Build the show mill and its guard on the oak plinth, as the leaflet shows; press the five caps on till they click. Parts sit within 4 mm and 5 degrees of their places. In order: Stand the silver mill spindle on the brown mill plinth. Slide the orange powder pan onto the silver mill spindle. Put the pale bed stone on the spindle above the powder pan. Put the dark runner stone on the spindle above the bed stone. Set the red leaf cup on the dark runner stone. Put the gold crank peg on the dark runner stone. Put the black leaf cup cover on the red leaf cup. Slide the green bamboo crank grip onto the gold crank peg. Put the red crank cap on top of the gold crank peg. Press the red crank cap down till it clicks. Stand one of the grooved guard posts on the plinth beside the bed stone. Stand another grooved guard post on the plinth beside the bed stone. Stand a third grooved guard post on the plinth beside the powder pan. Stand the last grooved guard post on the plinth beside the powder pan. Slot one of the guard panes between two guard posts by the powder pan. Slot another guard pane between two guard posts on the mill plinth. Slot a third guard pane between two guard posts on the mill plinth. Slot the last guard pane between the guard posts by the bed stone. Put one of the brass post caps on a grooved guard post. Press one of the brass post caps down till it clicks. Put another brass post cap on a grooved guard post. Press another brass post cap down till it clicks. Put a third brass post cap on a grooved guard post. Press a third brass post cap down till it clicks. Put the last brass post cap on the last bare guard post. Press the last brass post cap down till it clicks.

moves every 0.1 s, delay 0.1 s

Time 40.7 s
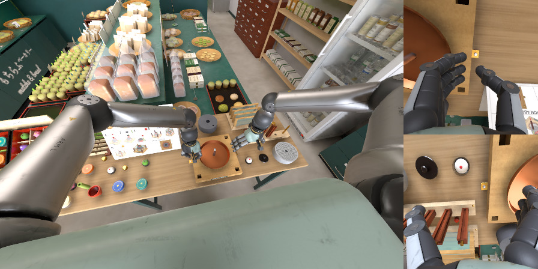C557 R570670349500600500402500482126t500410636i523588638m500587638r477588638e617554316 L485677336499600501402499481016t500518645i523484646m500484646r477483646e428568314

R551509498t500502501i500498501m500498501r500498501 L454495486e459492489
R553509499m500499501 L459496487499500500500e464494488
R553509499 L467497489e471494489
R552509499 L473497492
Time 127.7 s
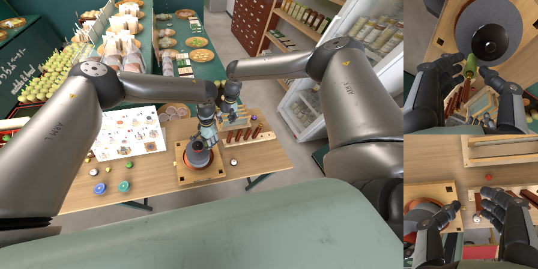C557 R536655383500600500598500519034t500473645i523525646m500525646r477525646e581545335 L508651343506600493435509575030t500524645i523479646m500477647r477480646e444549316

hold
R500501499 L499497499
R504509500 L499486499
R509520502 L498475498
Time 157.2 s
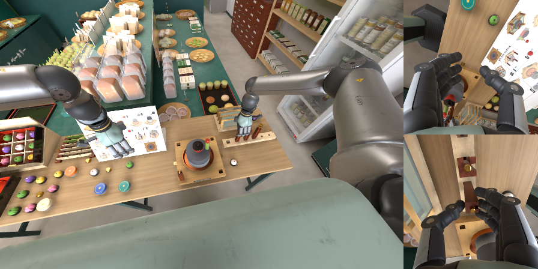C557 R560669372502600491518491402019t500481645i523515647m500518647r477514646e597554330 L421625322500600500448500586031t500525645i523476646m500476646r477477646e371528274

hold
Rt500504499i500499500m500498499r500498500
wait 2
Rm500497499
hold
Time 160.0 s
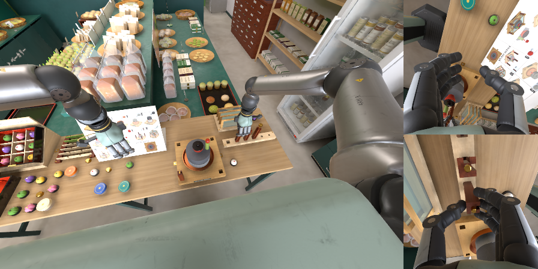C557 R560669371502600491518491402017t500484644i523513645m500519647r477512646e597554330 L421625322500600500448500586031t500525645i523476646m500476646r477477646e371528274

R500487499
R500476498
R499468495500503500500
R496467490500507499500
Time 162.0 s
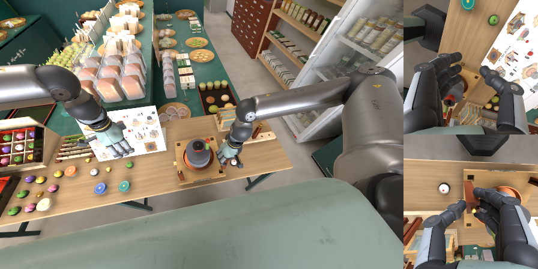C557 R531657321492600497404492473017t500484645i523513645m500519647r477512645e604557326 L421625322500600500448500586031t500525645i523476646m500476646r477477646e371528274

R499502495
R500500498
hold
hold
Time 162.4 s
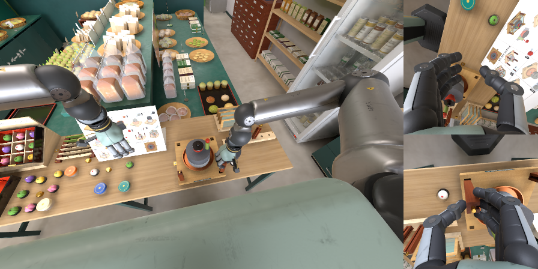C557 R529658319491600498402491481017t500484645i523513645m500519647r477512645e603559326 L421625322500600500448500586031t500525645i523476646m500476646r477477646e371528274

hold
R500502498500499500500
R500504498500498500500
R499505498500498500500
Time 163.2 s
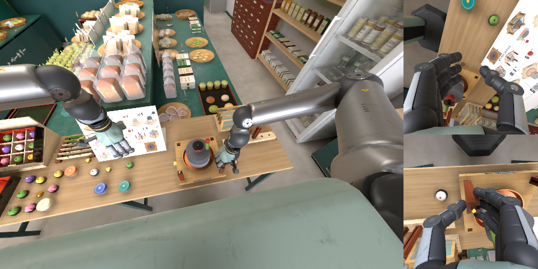C557 R529661318491600497403491478017t500484645i523513645m500519647r477512645e602561327 L421625322500600500448500586031t500525645i523476646m500476646r477477646e371528274

R501504499
R501504499
R501504499
R501505499
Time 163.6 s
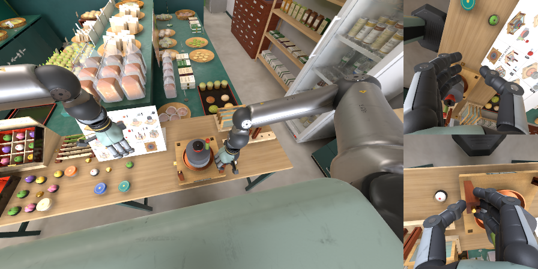C557 R529663318491600497403491478017t500484645i523513645m500519647r477512645e602562327 L421625322500600500448500586031t500525645i523476646m500476646r477477646e371528274

R501505499
R501505499i500499500m500492497
R501505500e498500501
R501505500
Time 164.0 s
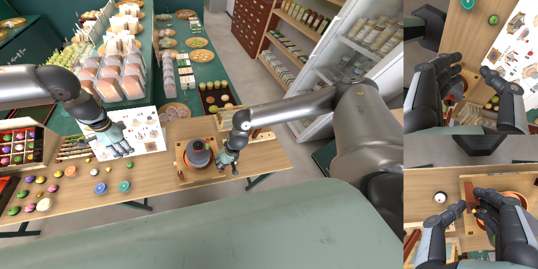C557 R529666318491600497403491478017t500484645i523513645m500519647r477512645e602564326 L421625322500600500448500586031t500525645i523476646m500476646r477477646e371528274

R501504499
R501504498
R501504499
R501504499
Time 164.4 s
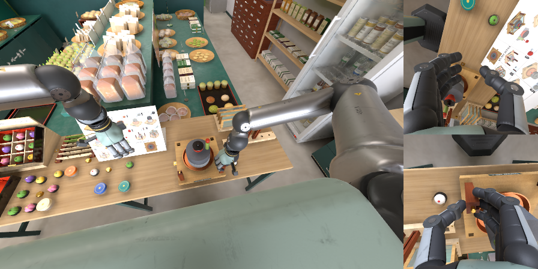C557 R530668318491600497403491478017t500484645i523512645m500519647r477512645e602564327 L421625322500600500448500586031t500525645i523476646m500476646r477477646e371528274

R500503499
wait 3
R501499499
hold
hold
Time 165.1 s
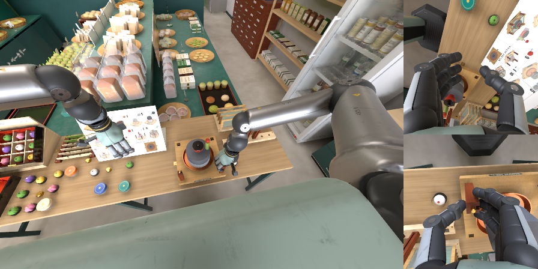C557 R530669318491600497403491478017t500484645i523512645m500518646r477512645e602565326 L421625322500600500448500586031t500525645i523476646m500476646r477477646e371528274

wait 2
Rt500503499m500494499
Rt500501500m500498500
Rt500499500m500501500
Ri500501500r500501500
Rt500499500i500502500r500502500
Rt500499500m500501500
Rt500496500i500504500m500503500r500504500
Rt500492500i500508501m500507500r500509501
Ri500508501r500509501
Rt500495500i500507501m500503500
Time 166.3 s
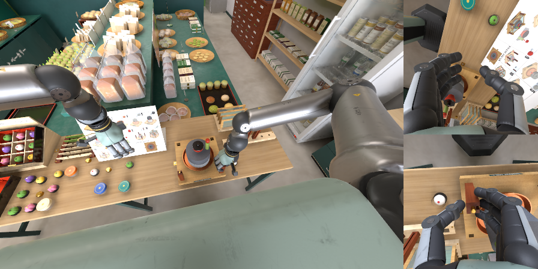C557 R530669318491600497403491478025t500480645i523516645m500523647r477516645e602565326 L421625322500600500448500586031t500525645i523476646m500476646r477477646e371528274

Rm500499500r500504501
hold
R500498499m500498500
R501487499r500501500
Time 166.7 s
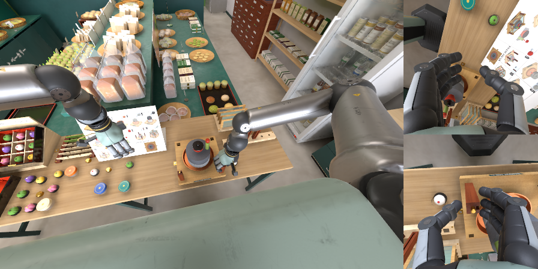C557 R530669318491600497403491478032t500475645i523522646m500525647r477523647e602565326 L421625322500600500448500586031t500525645i523476646m500476646r477477646e371528274

R501475499t500499500i500502501m500500499r500502500
R503468502500502500500t500497500i500503501m500502500r500503500
R507467507500506499500i500503500
R515477517500515499500
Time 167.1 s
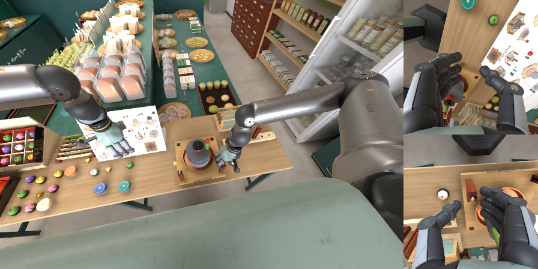C557 R531658320491600498402491480033t500474645i523524647m500525646r477525647e604560326 L421625322500600500448500586031t500525645i523476646m500476646r477477646e371528274

R522490527500523499500
R528498534500529498500e517494488
R531502537500531498500e516496488
R531502537500532499500e515497488
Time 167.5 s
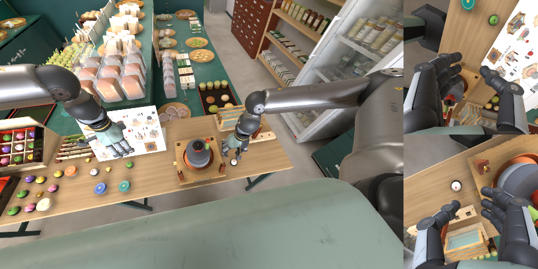C557 R541654332493600500402493516036t500472645i523526646m500526647r477526647e611555321 L421625322500600500448500586031t500525645i523476646m500476646r477477646e371528274

R531501537501532499500
R531501538501532499500
R531502538501532499500
R531503537501532500500
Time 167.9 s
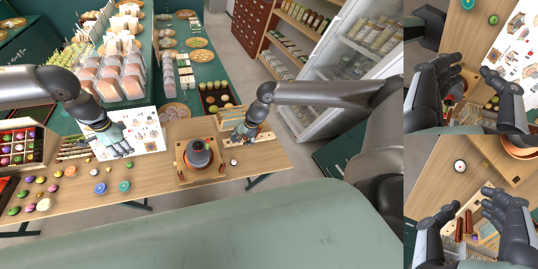C557 R554655349495600503421494560036t500472645i523526646m500526647r477526647e617555316 L421625322500600500448500586031t500525645i523476646m500476646r477477646e371528274

R530504537502532500500
R528504534502529500500
R525503530502526500500
R520502523501521500500e495500505
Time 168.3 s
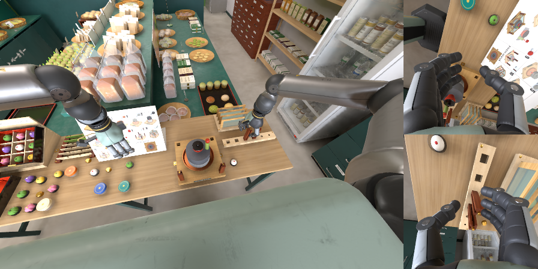C557 R567657365497600507456493590036t500472645i523526646m500526647r477526647e619556314 L421625322500600500448500586031t500525645i523476646m500476646r477477646e371528274

R516502519501517500500
R511501513501512500500
R507501508501508500500
R504500503501504500500
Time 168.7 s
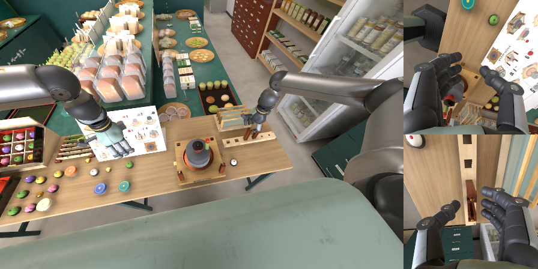C557 R574658373498600508478492597036t500472645i523526646m500526647r477526647e618556315 L421625322500600500448500586031t500525645i523476646m500476646r477477646e371528274

R501499500
hold
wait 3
R499499499
hold
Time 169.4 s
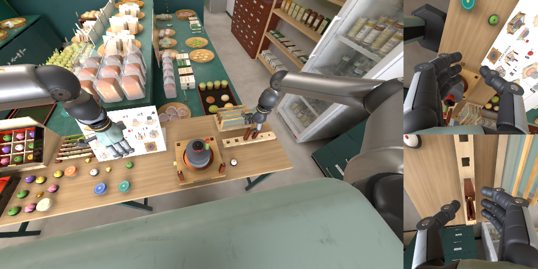C557 R574658374499600508480491598036t500472645i523526646m500526647r477526647e618557315 L421625322500600500448500586031t500525645i523476646m500476646r477477646e371528274

R499499499
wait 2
R501507498
R502515498500501500500
R502518499
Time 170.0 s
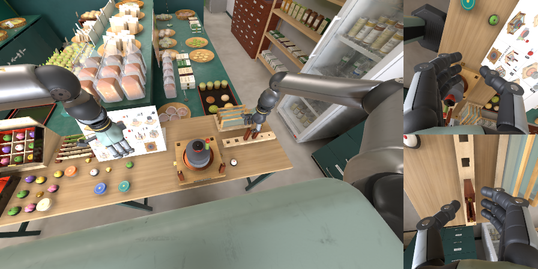C557 R575661374499600508481492598036t500472645i523526646m500526647r477526647e618557316 L421625322500600500448500586031t500525645i523476646m500476646r477477646e371528274

R501517499t500503500i500499500m500498500r500498500
R500515499t500506500i500495500m500494500r500494500
R499512499t500510500i500492500m500491500r500491500
R499506499t500511500i500489500m500489500r500489500
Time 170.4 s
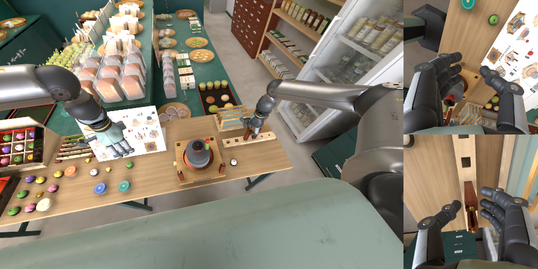C557 R575668374499600508481492598030t500475645i523524646m500523647r477523647e616561316 L421625322500600500448500586031t500525645i523476646m500476646r477477646e371528274

R500501498t500506500i500495500m500495500r500494500
Rt500506500i500495500m500495500r500495500
Rt500503499i500500499m500497499r500499499
Rt500506497i500499499m500495498r500498498
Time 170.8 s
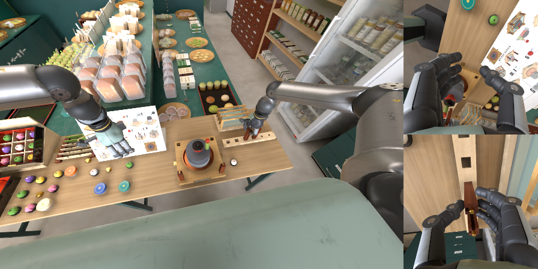C557 R575669374499600508481492598018t500482646i523516646m500518648r477515647e616562317 L421625322500600500448500586031t500525645i523476646m500476646r477477646e371528274

Rt500507497i500499499m500494498r500498499
hold
Ri500498500m500493498r500498500
hold
hold
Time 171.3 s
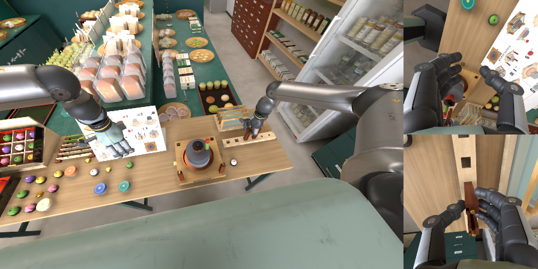C557 R575669374499600508481492598017t500483645i523515646m500518647r477512646e616562316 L421625322500600500448500586031t500525645i523476646m500476646r477477646e371528274

R500486499
R499473499e502488500
R494466498e501484501
R487467497
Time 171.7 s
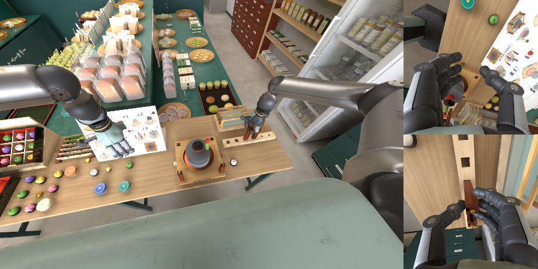C557 R574662374498600509481491598017t500483645i523514646m500518647r477512646e617559316 L421625322500600500448500586031t500525645i523476646m500476646r477477646e371528274

R472473497
R458483496
R448490495
R447496494e467501524
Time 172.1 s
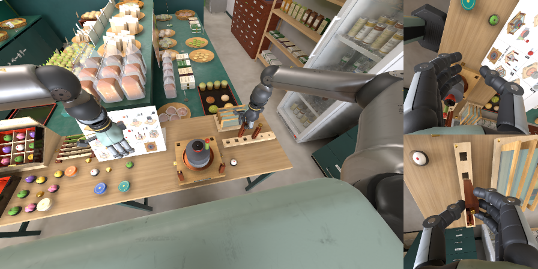C557 R560653373498600508481491598017t500483645i523514646m500518647r477512646e613555319 L421625322500600500448500586031t500525645i523476646m500476646r477477646e371528274

R445497494e464499524
R445496494
R446495493
R445494494
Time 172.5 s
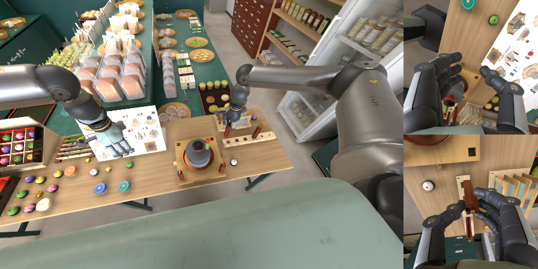C557 R537651371499600508481492598017t500483645i523514646m500518647r477512646e599555329 L421625322500600500448500586031t500525645i523476646m500476646r477477646e371528274

R445497493500499500500
R446497494m500492497e453501515
R447497494e450494513
R446497494e447489510
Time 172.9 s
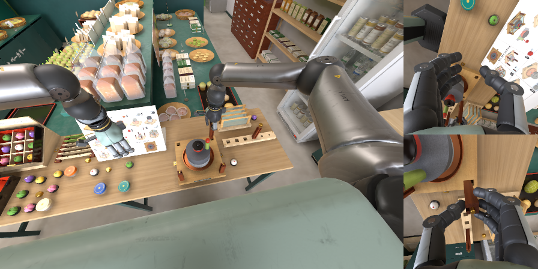C557 R513649368499600508480492598017t500483645i523514646m500518647r477512646e581556336 L421625322500600500448500586031t500525645i523476646m500476646r477477646e371527274

R447499493e448495506
R448502493e448505503
R448506492e448509499
R450507492e448509496
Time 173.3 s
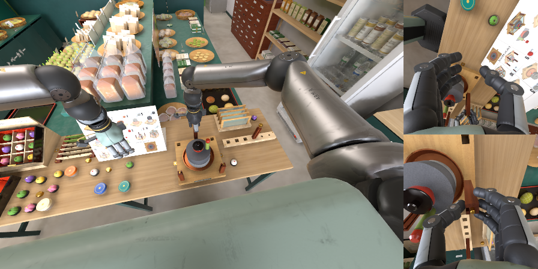C557 R489650366499600508480492598017t500483645i523514646m500518647r477512646e558554339 L421625322500600500448500586031t500525645i523476646m500476646r477477646e372527274

R456508492e454509493
R463510492e458509492
R471510494
R477510495
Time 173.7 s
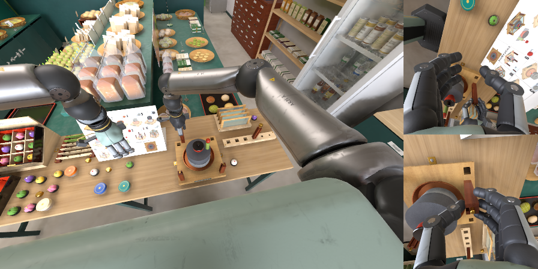C557 R470655363499600508480492598017t500483645i523514646m500518647r477512646e539558337 L421625322500600500448500586031t500525645i523476646m500476646r477477646e372527274

R485508496
R491505497
R497502498
R500500498
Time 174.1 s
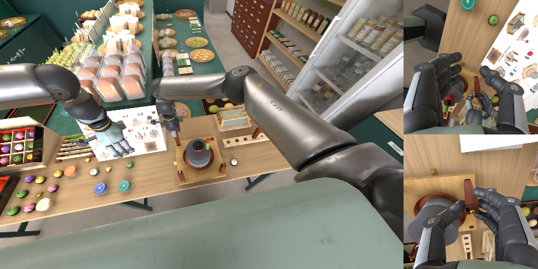C557 R464658362499600508480492598017t500483645i523514646m500518647r477512646e530561334 L421625322500600500448500586031t500525645i523476646m500476646r477477646e372527274

hold
hold
hold
hold
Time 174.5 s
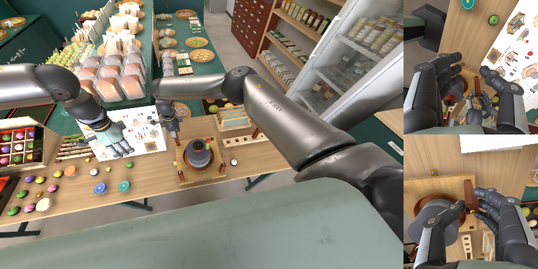C557 R463658362499600508480492598017t500483645i523514646m500518647r477512646e529561334 L421625322500600500448500586031t500525645i523476646m500476646r477477646e372527274

R503499499
hold
hold
R502499499
hold
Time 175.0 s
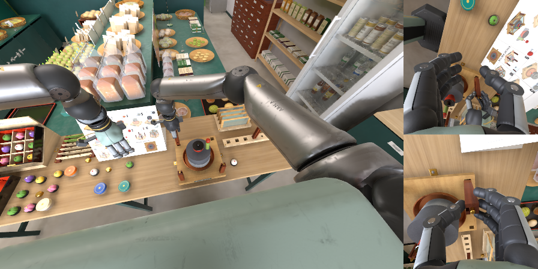C557 R464658362499600508480492598017t500483645i523514646m500518647r477512646e530561334 L421625322500600500448500586031t500525645i523476646m500476646r477477646e372527274

hold
R502501499
R502503500500499500500
R502504500
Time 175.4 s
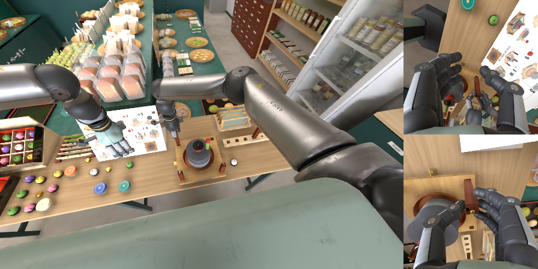C557 R464659362499600508480492598017t500483645i523514646m500518647r477512646e530561334 L421625322500600500448500586031t500525645i523476646m500476646r477477646e372527274

R502504500
R502504500
R502503499
R502502499
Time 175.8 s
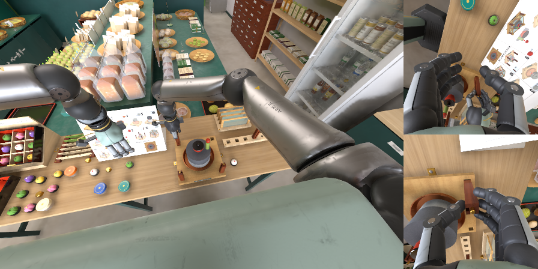C557 R464661362499600508479492598017t500483645i523514646m500518647r477512646e529562333 L421625322500600500448500586031t500525645i523476646m500476646r477477646e372527274

R502503499
R501504498
R501504498
R501505498
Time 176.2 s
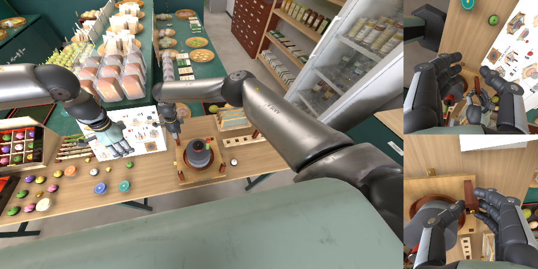C557 R464663362499600508480492598017t500483645i523514646m500518647r477512646e529564333 L421625322500600500448500586031t500525645i523476646m500476646r477477646e372527274

R501505498
R501505498t500505499m500491497
R502504499
R502504499
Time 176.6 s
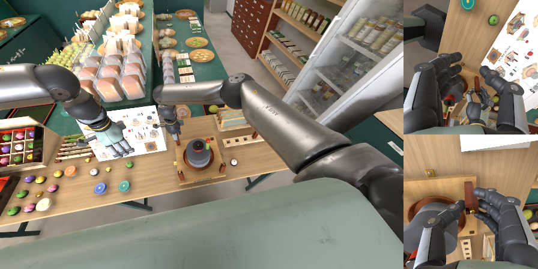C557 R464666362499600508480492598017t500483645i523514646m500518647r477512646e529565333 L421625322500600500448500586031t500525645i523476646m500476646r477477646e372527274

R502504499
R501504498
R501503498
R501502499
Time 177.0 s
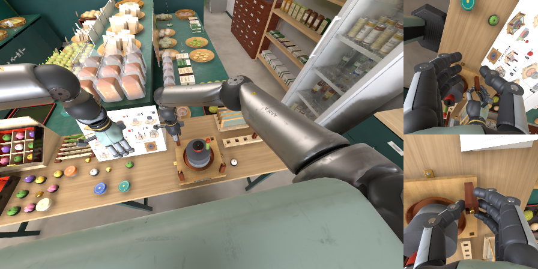C557 R464668362499600508480492598017t500483645i523514646m500518647r477512646e528567332 L421625322500600500448500586031t500525645i523476646m500476646r477477646e372527274

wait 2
Rt500504499m500493498
Rt500501499m500497499
Rt500499500m500501500
Ri500501500r500501500
Rt500499500i500502500m500501500r500502500
Rt500499500m500501500
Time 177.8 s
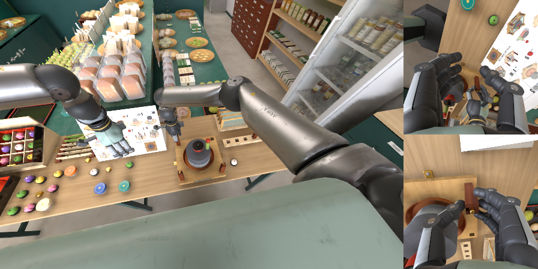C557 R464668362499600508480492598020t500482645i523515646m500520647r477512646e528567332 L421625322500600500448500586031t500525645i523476646m500476646r477477646e372527274

Rt500497500i500504500m500503500r500504500
Rt500493500i500507501m500506500r500508501
Ri500507501r500509501
Rm500502500
Ri500503500m500500499r500505500
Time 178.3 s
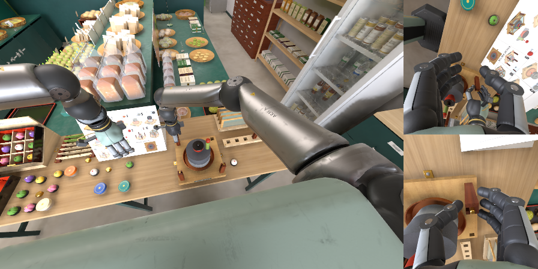C557 R464668362499600508480492598031t500476645i523521646m500525647r477520646e528567332 L421625322500600500448500586031t500525645i523476646m500476646r477477646e372527274

Ri500502500m500499499
R502498499
R502487499
R502474499i500502500r500501500
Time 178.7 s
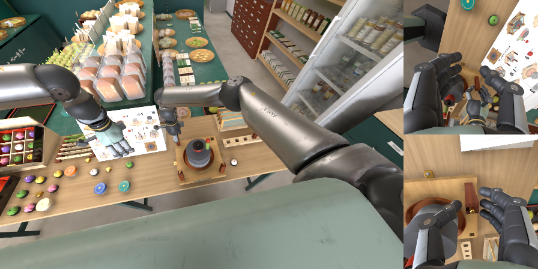C557 R464668362499600508480492598031t500475645i523523646m500524646r477523646e528567332 L421625322500600500448500586031t500525645i523476646m500476646r477477646e372527274

R507468499500498500500t500498499i500503500m500502500r500503500e508479506
R514468500500495500500
R528475502500491500500
R543484504499486499500
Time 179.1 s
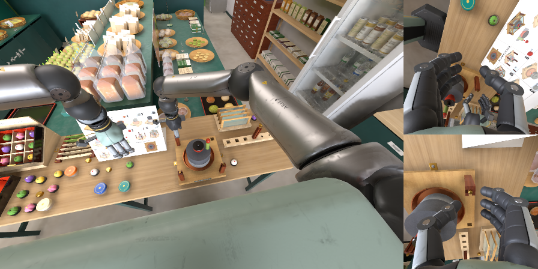C557 R468655362498600508474491596034t500473645i523526646m500525646r477526646e534559335 L421625322500600500448500586031t500525645i523476646m500476646r477477646e372528274

R552493506498482499500t500499500
R555498506499481500500e550490506
R556500505499481500500e549489503
R555499505499481499500
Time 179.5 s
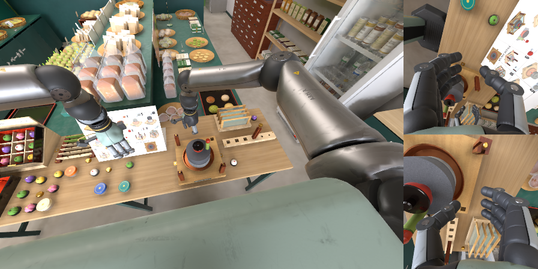C557 R490653365497600507450493586035t500473645i523526646m500526646r477526646e554555339 L421626322500600500448500586031t500525645i523476646m500476646r477477646e372528274

R554499505499481499500
R555499506499481500500
R556500506499481500500
R556500506499481500500e541492490
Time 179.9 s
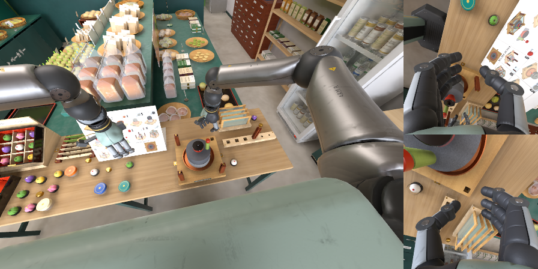C557 R514653368496600505427494568035t500473645i523526646m500526646r477526646e576551338 L421625322500600500448500586031t500525645i523476646m500476646r477477646e372528274

R555500506500481500500e538490488
R554500506500481500500
R555502505499481500500
R555501506500480500500
